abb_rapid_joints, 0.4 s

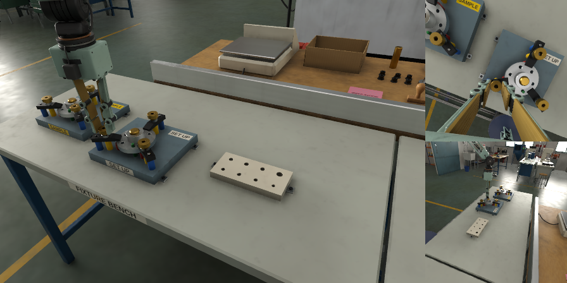R joints -33 47 87 0 47 18, 760 477 121, -1 0 -100, 27 -96 0, 33. Torso joints 159. Base. Camera 287 -204 579, 69 43 -58, 50 -86 -5
MoveAbsJ [-33.2,46.5,87.0,0.1,46.9,17.6], vmax, fine, tool0;
g_MoveTo 32.7;
Set_torso [158.6];
Set_base [0.0,0.0,0.0];

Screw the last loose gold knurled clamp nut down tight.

MoveAbsJ [-33.1,46.5,87.1,0.2,46.5,56.5], vmax, fine, tool0;
g_MoveTo 18.9;
Set_base [0.0,-0.1,0.0];
